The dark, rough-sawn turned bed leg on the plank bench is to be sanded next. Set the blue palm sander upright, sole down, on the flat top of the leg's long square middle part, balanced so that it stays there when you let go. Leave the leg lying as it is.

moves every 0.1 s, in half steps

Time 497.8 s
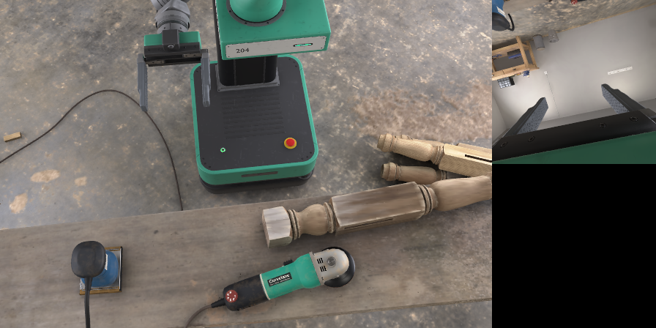C565 R467713379507507400600498506110e506653490

hold
hold
R496502498501500507500
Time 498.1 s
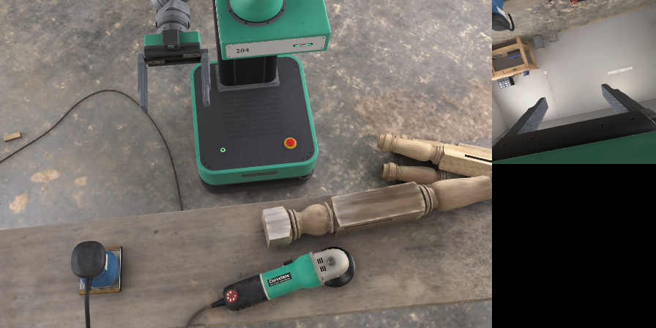C565 R467713379506507400600499506110e506653490

R489506493502498516500
R486512488504498525500
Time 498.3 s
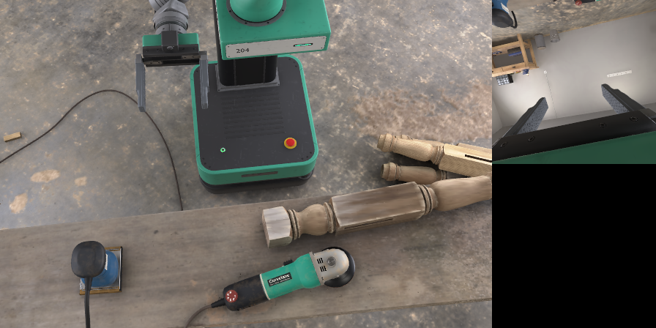C565 R466714378507508401600505507110e505654489

R478518485506496533500e481498489
R472524481508494545500
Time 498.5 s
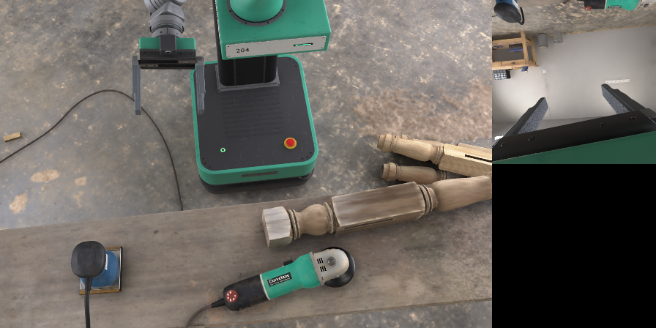C565 R464716376507512401598518509110e504654488

R463530476509492554500
R459536471511490563500
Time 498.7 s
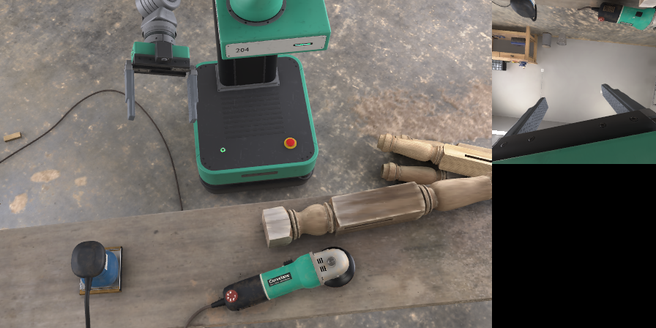C565 R460719373507517402592537513110e501654487

R454538470513488571500
R447544468514484578500
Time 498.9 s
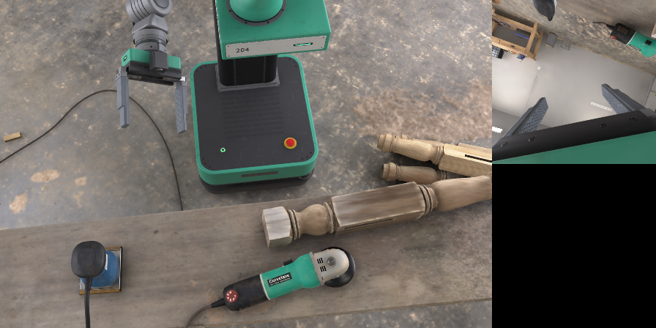C565 R455723370507523403579559520110e498655485

R443550466513480581500
R437556463514478586500
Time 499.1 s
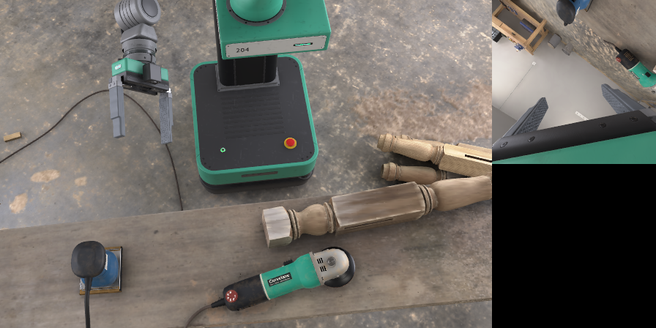C565 R449729367507530405556578528110e493657482

R435558462515474590500
R432558462516470592500
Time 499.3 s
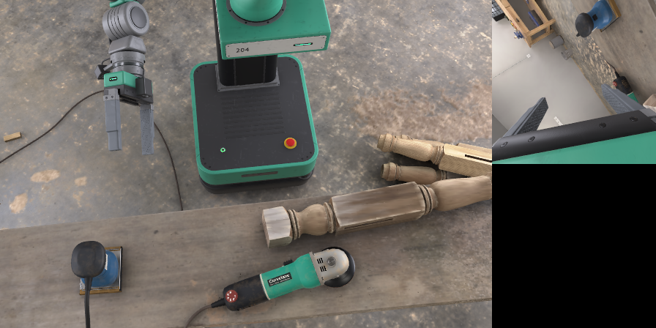C565 R442734363505537407526589537110e489659478

R430562463518468590500
R430566463518466588500
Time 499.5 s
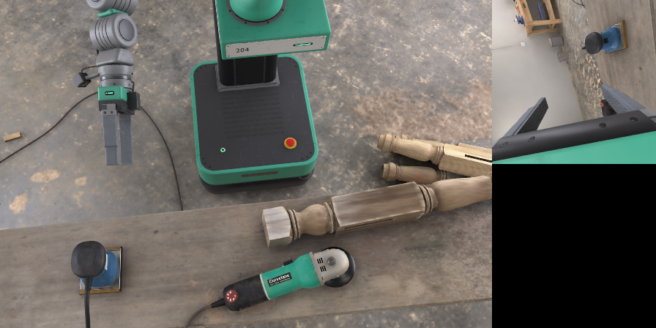C565 R435741359503544410492589544110e484662474

R434566465519464585500
R434566465520462584500
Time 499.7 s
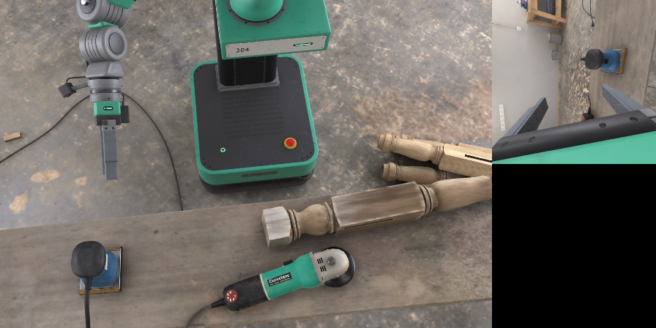C565 R428748355501551414461579547110e480665470

R437564468521460581500
R441562470520460574500
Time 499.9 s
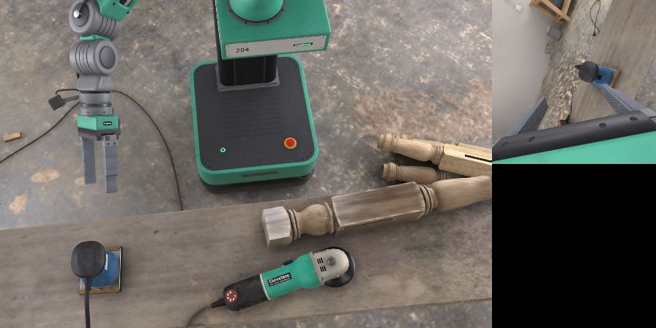C565 R423753353499556417440566545110e476669466

R446558474519462566500
R453554476517464560500
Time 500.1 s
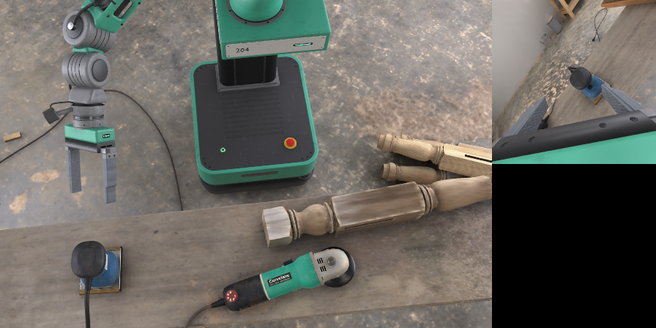C565 R416761349496562422417541537110e473673462

R459548481517468553500
R464542483514470547500
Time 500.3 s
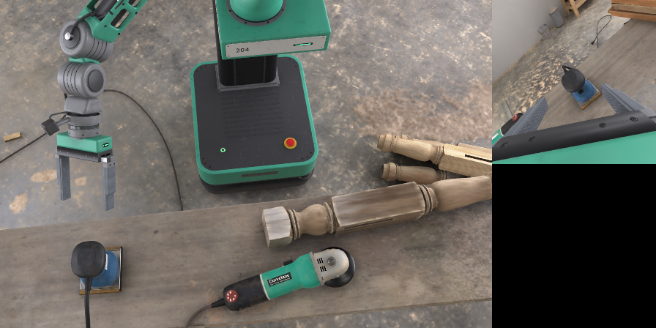C565 R412765348493566425407524529110e470676459

R469536486514474540500
R474530490512478531500
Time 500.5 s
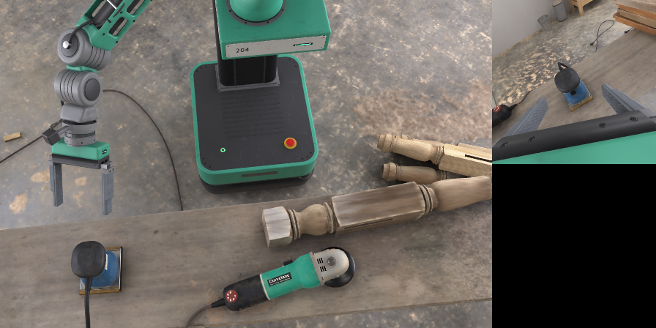C565 R409769346492568427403510521110e469679456

R484522492509484524500
R491514495505490516500
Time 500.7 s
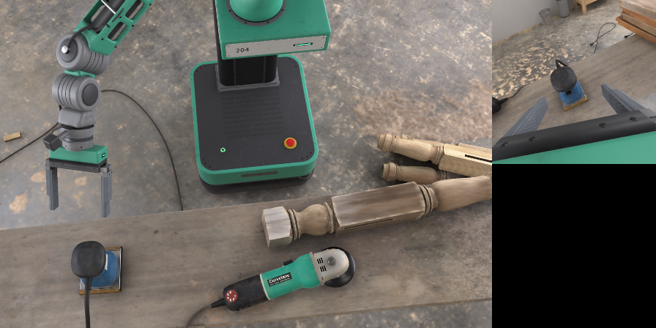C565 R408771345490569429401502515110e468681455

R496508498
R497502500e484474487
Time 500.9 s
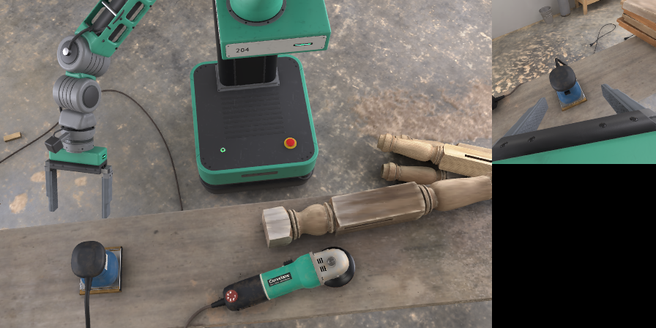C565 R407772345490570429401500514110e468682454

R498500501500500500500
hold
hold
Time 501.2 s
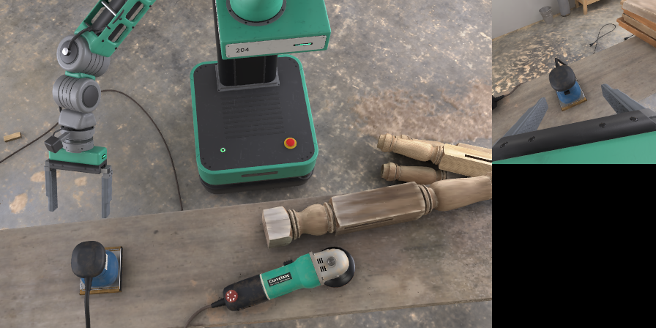C565 R407772345490570429401500514110e468682454

R511502479
R524508456
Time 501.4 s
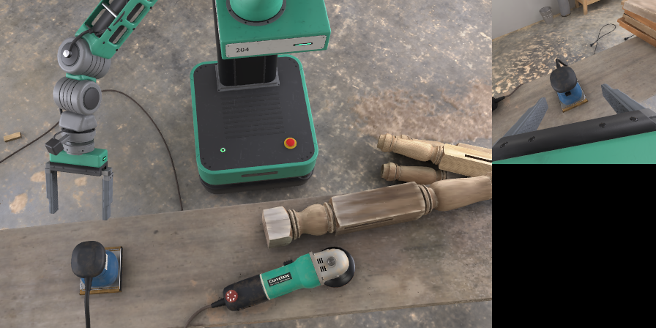C565 R409772343490570429401500514110e468682453

R528524432
R522542419
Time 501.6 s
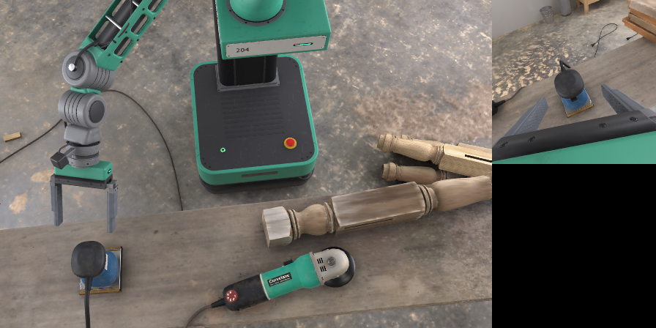C565 R411775335490570429401500514110e468685450

R508554417500502500500
R497560426
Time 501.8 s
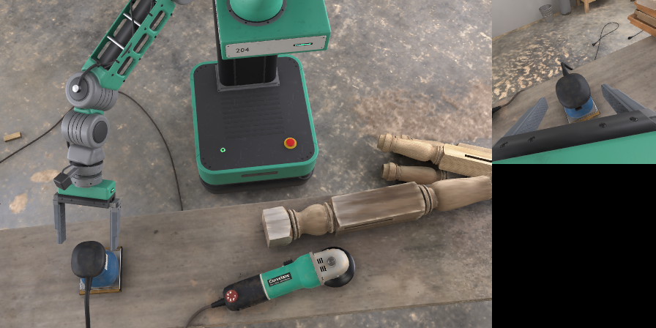C565 R412781327490570430401500515110e467691444

R493556439
R493546452
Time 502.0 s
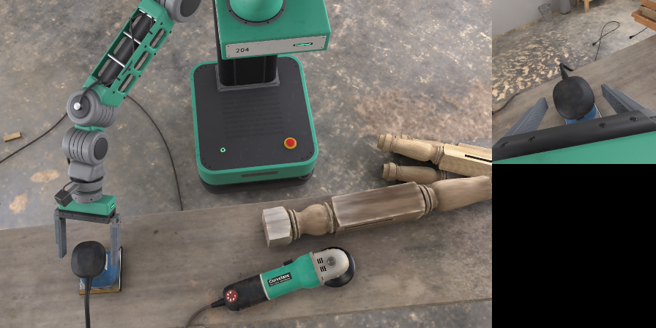C565 R411786321490570430401500515110e466699439

R494532467
R496522475
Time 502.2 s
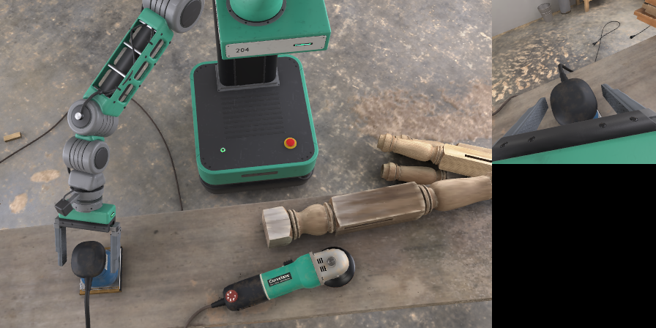C565 R411789318490570430401500515110e465705437

R497512487
hold
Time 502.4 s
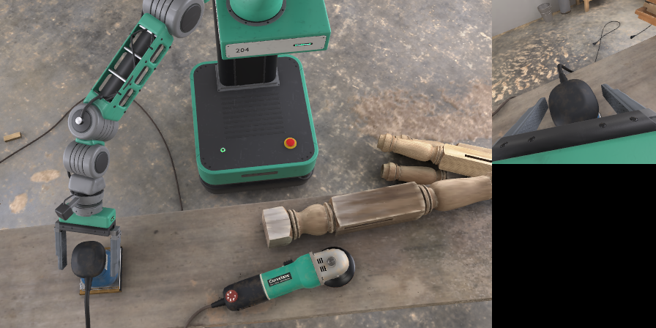C565 R410791317489570429401500515110e465707436

hold
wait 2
R500500500500500500460
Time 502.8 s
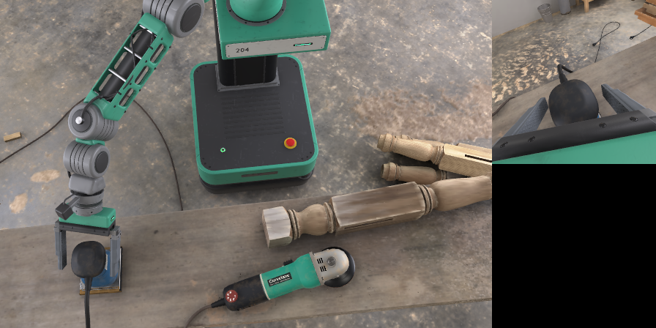C565 R410790317489570429401500515110e465707436

R500500500500500500460
R500500500500500500460
hold
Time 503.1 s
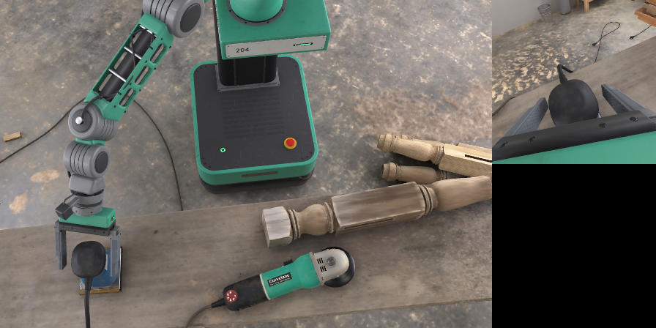C565 R410790317489570429401500515109e465707436

hold
R500500500500500500460
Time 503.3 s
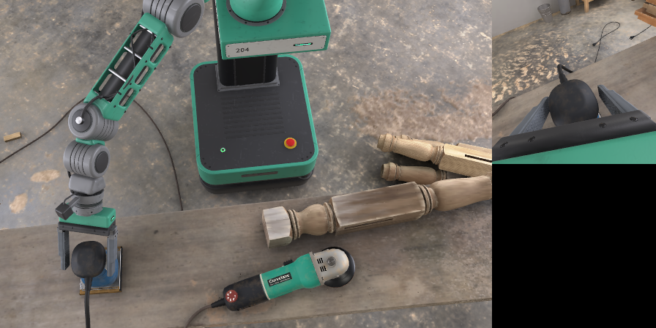C565 R410790317489570429401500515091e465707436

R500500500500500500460
R500500500500500500460
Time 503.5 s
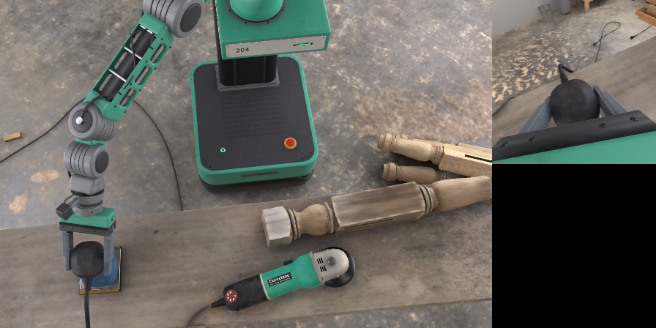C565 R411790317489570429401500515078e465707435

R498500501500500500460
R498500501500500500490
R498490501500500500490
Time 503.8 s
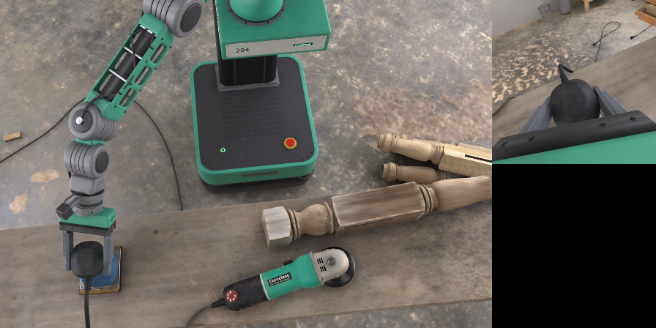C565 R411790317489570429401500515078e465707435

R497476500500500500490
R499450498
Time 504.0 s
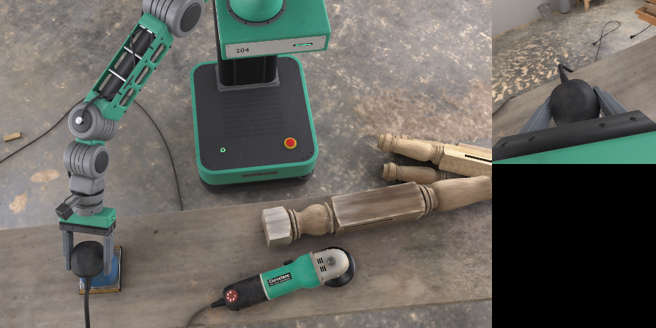C565 R411790317489570430401500515078e465706436

R500418497
R508394501
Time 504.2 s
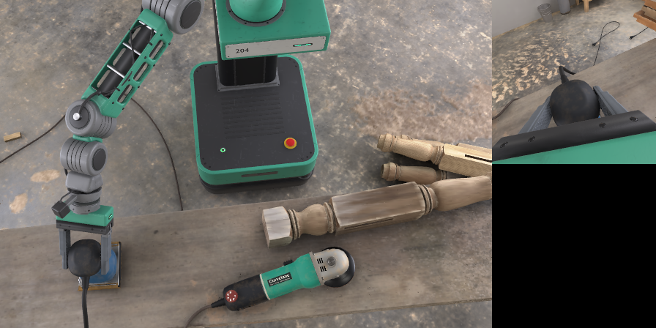C565 R410784317489570430401500515078e465703436

R519382508498498501500
R536382510
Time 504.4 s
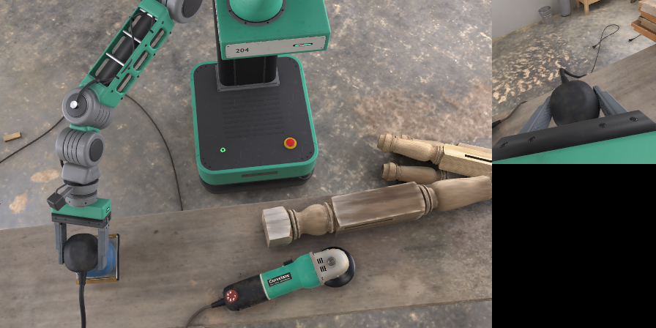C565 R412773317489570430401500515078e467696438

R557390511
R581412515499496498500
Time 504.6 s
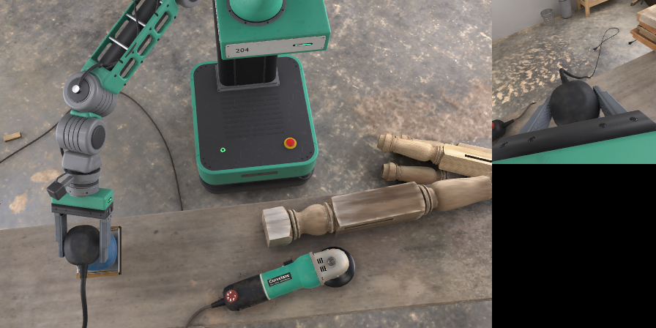C565 R417763318489570429401500515077e471687441

R596432518
R606454521
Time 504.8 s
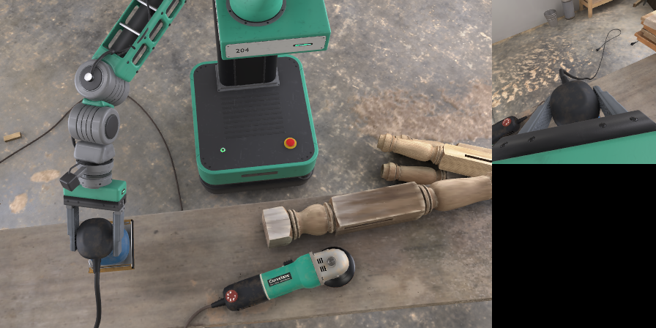C565 R426756320490570429401500514077e477680444

R611470521500496500500
R615482523
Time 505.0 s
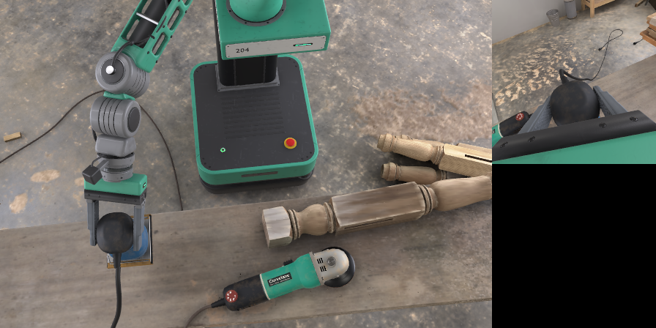C565 R438754321491570429401500513077e483674447

R614486525
R613490523499496498500
